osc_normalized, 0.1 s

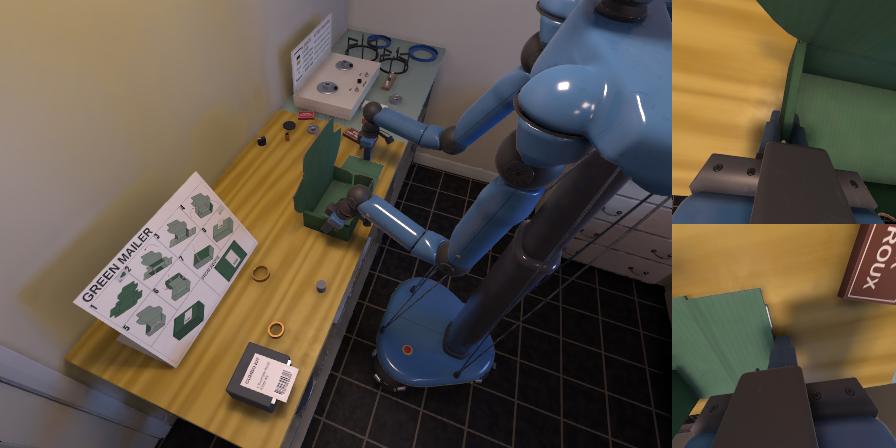R 530 -305 12, 0 -2 -100, 2 -100 2, 0. L 517 127 40, 46 1 -89, 2 -100 0, 13. Base. Camera 208 802 1003, 23 -57 -79, -91 -41 3

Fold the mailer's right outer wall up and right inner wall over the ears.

[0.000, 0.006, 0.000, 0.006, -0.003, 0.000, 1.00, 0.000, 0.000, 0.000, 0.000, 0.000, 0.000, 0.82, 0.000, 0.000, 0.000]
